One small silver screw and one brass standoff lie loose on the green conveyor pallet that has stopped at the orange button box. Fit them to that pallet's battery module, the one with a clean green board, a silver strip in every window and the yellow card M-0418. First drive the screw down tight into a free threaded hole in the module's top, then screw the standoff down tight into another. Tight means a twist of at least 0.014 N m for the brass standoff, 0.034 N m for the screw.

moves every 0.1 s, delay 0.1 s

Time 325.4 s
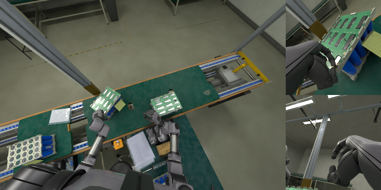C569 R499681278410524537492408539007t516531608i522562609m505543574r489540566l473538559e541652185 L410718283499600499540500409000t515462608i521448610m505455563r488458556l472460551e414643184

L500500501501552499500
L500500501500550499500
L500500501499551499500
L501500501499552499500
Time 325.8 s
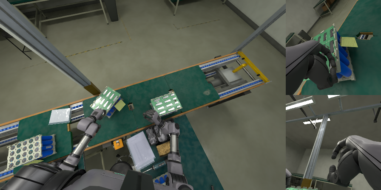C569 R499681278410524537492408539007t516531608i522562609m505543574r489540566l473538559e541652185 L410718283499600500468500405000t515462608i521448610m505455563r488458556l472460551e395636187

L501500501499552499500
L501499500499555499500
L501499500499556499500
L502499500499556499500
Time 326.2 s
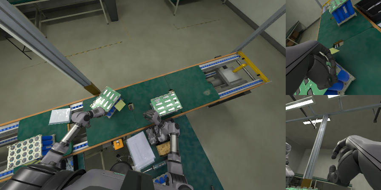C569 R499681278410524537492408539007t516531608i522562609m505543574r489540566l473538559e541652185 L411718283499600500412499452000t515462608i521447610m505455563r488458556l472460551e382631203

L502500500499556499500
L501500499499558499500
L501500499499558500500
L501499499498552500500
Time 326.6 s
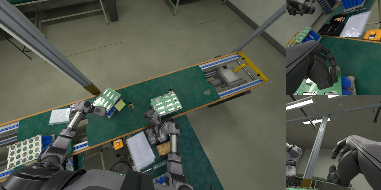C569 R499681278410524537492408539007t516531608i522562609m505543574r489540566l473538559e541652185 L411718283500600501404499530000t515461608i521447610m505455563r488458556l472460551e390638219

L501499499498546500500
L501499499498533500500t501497499i500503498
L500499500499517501500t500500499i500501500
Lt500501500i500499500
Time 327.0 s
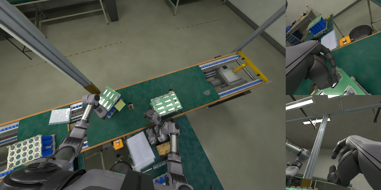C569 R499681278410524537492408539007t516531608i522562609m505543574r489540566l473538559e541652185 L412718283501600500440500580000t515461608i521447610m505455563r488458556l472460551e405645229

L500500500i500499500
Lt500501500i500499500
Lt500501500i500498500
Lt500505500i500495500
